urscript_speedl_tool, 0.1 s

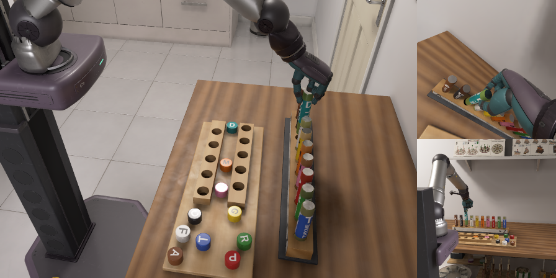R 244 518 750, 0 100 -1, 99 0 -15, 11, tips 15 27 124, 15 61 126, 7 45 63, -10 43 56, -22 42 51. Base. Camera 685, 0 65 76, 100 1 0

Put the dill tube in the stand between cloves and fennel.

speedl(in_tool([0.000, 0.000, 0.059, 0.00, 0.00, 0.00]), a=5)
rq_move(255)
set_thumb([0.000, 0.000, 0.000])
set_index([0.000, 0.000, 0.000])
set_middle([0.000, 0.000, 0.000])
set_ring([0.000, 0.000, 0.000])
set_little([0.000, 0.000, 0.000])
set_base([0.000, 0.000, 0.00])
